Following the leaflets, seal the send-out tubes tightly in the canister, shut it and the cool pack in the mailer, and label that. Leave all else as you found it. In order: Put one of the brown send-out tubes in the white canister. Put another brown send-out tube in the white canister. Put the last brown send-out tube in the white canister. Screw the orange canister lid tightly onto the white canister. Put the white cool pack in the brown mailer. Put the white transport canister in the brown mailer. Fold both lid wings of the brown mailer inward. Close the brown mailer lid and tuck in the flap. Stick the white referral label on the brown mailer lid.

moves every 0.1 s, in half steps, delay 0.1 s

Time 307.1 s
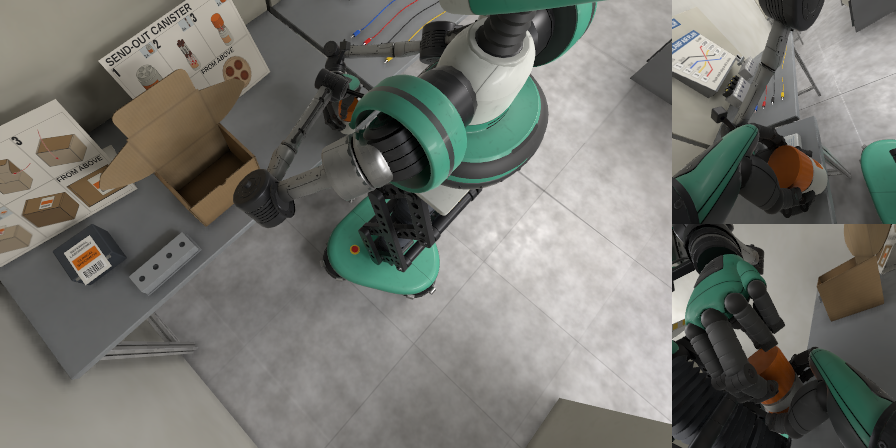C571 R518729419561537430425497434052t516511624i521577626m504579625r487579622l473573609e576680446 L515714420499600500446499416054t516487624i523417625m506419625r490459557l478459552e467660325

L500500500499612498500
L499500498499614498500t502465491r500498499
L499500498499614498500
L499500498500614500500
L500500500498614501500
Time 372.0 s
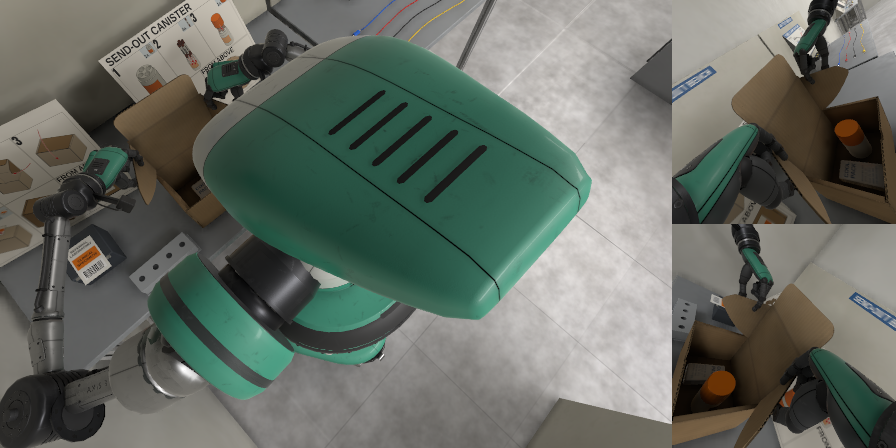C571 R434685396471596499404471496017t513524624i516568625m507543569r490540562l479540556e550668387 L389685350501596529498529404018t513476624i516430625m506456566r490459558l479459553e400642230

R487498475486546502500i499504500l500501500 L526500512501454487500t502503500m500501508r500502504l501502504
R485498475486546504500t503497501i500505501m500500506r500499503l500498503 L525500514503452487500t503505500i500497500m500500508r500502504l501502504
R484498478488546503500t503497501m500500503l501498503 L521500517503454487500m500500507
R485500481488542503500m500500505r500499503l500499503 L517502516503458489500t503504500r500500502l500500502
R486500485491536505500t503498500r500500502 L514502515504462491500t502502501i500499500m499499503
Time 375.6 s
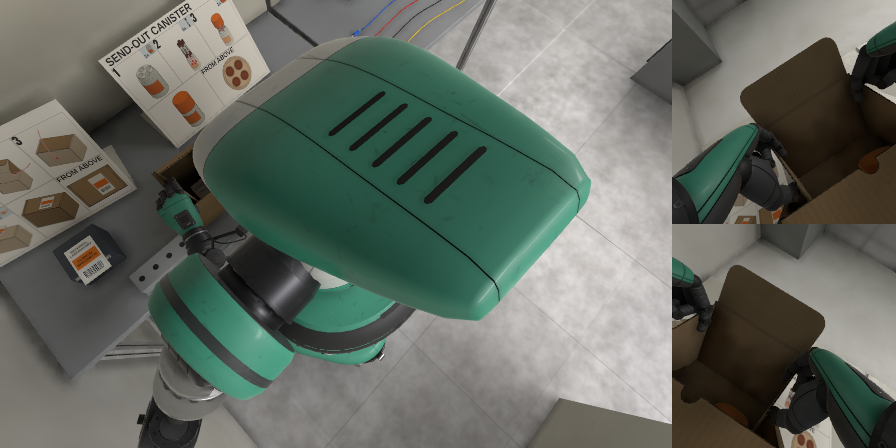C571 R437701380425547546460412526025t515519625i515575625m507543574r491540566l479539559e566685348 L405701347453548574526588460025t515481624i516426625m506456575r490460566l479461559e432673221

hold
R501500502499500502500i499498500
R501500502t504499500
hold
Lt504502500i498498500
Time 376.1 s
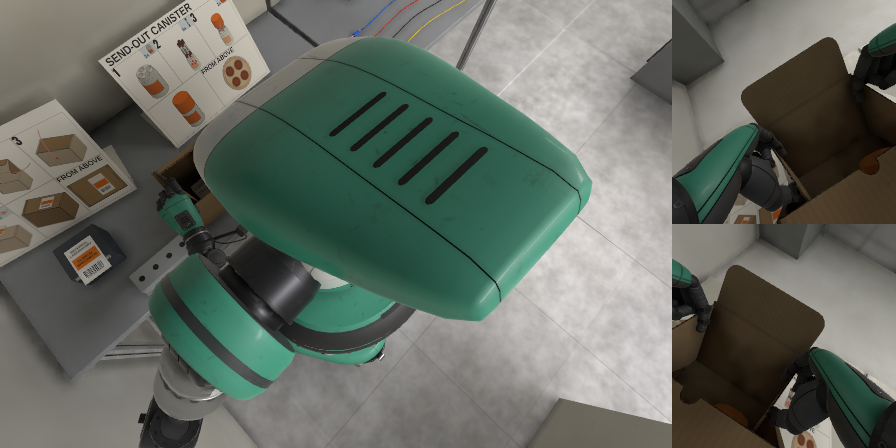C571 R437701380425547547461412526026t515518624i515575626m507543574r491540566l479539559e566685348 L405702347453547575527588461025t515481624i515425625m506456575r490460566l479461559e432674221

R501502504508488490500t504493500i498505500 L493500498491512506500t504509500i497492500
R503502505522470473500t505486500i498513500 L491498496473530522500t504513501i497487500
R506498509533458462500t504479499i498520499 L490496494461542533500t504513500i498488499
R508498508535456460500t501478499i500520499 L492496494460544536500t500507500i499492499
R508494506527468468500t497480498i502514499e520484521 L494496491467534525500t495504500i501500500
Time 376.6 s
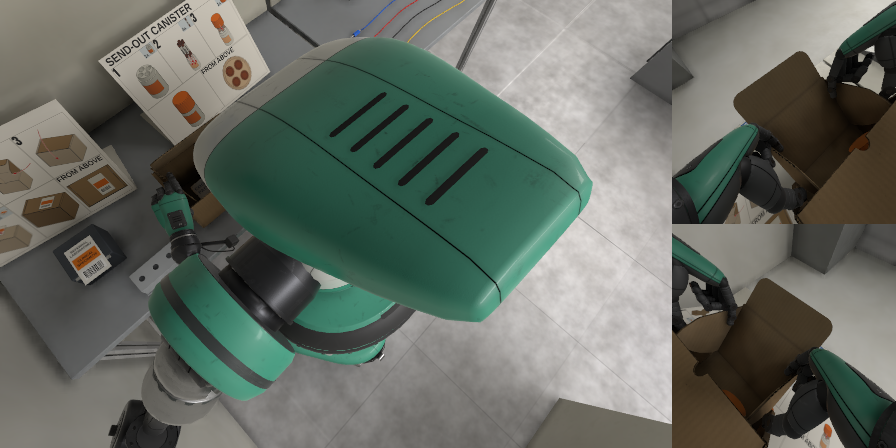C571 R438701381426555538440420498048t523506625i513595625m507543574r491540566l479539559e571680357 L404701346461555574499580440041t525490624i513412625m506456575r490460566l479461559e422663217

R509494502513482480500t495475496i502511498m499501500e512488515 L495492491479518514500t493506500i502504501m500501499
R501480496501492487500t492471493e508464575 L494480491485506500500t488508500
R497466497490496486500t496488496e500430629 L497470497485502490500t491507499
R501460504485500481500t497502501i500501500e491410641 L499456502483502484500t495501500m501500500
R504458507480500479500t499507503 L502448506483502482500t499497500
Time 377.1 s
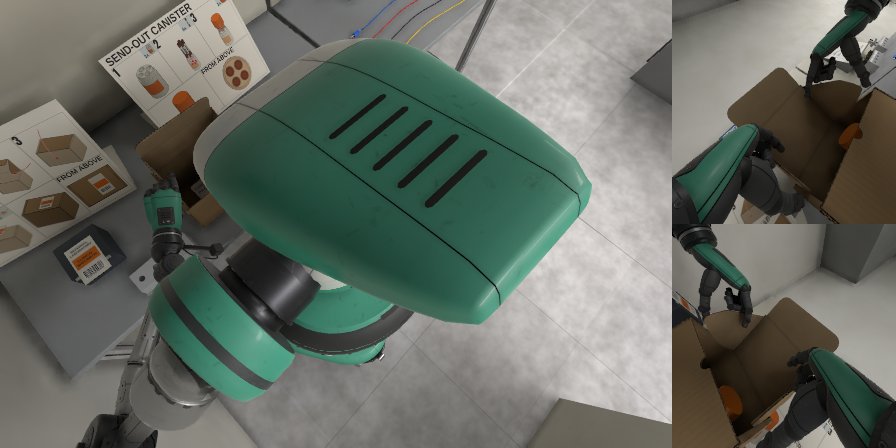C571 R439695380432566532429430492078t515482621i515606623m506544574r491540566l479539559e572668377 L404696344467566567494570429044t514495624i515415626m506457574r490460566l479461559e417655214

R502450501480500479500 L501444504480502480500t501496500
R500444500480498480500 L499440502480500480500m499500500
R509446494486498485500 L501446489484500486500t501498500
R522454488491500490500m501499500 L507458471490500492500
R532466489490502492500 L509472464488500501500
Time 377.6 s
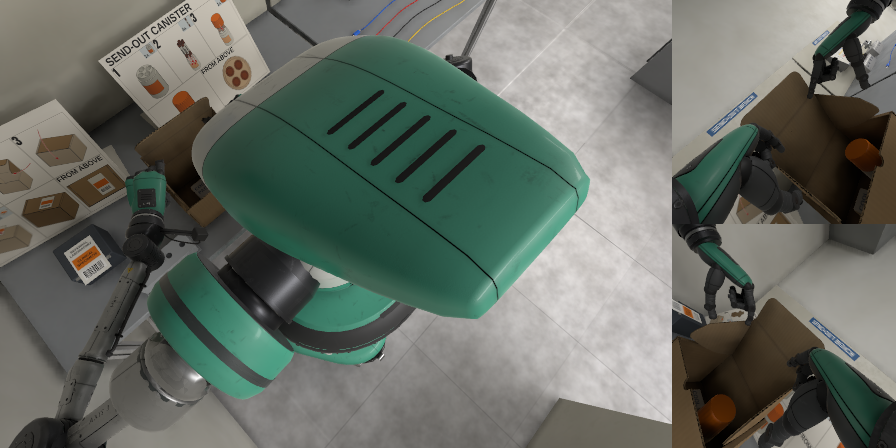C571 R441683380442578523420440501072t515488623i515606624m506544574r491540566l479539559e570652392 L404683342476578557502559420040t515491624i515415626m506457574r490460566l479461559e407637214

R537474500483502492500 L505480472481498507500
R535484522478504489500 L484492478468498513500
R530488548478506487500 L456504477458498513500
R511476563480508489500 L430520486453500509500
R481450567487508491500 L406536505456502497500
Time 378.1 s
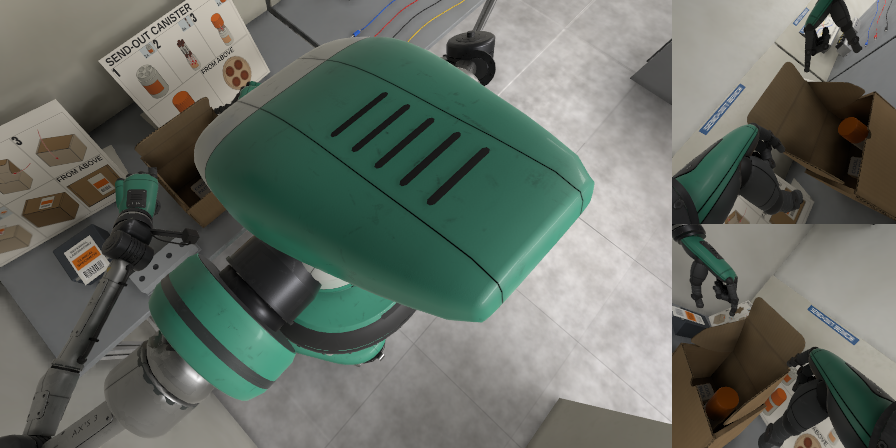C571 R449678387450586512415448514072t515488623i515606624m507543574r491540566l479539559e576639395 L397683335468589534500535406040t515491624i515415626m506457574r490460566l479461559e405629214

R449424555495508495500 L395550534465506485500
R425406537499506498500 L398556569474510474500
R414402519501506498500 L417562591482514465500
R410406506504504499500 L441568597486518462500
R412412495504506499500e380508524 L462576589487520460500
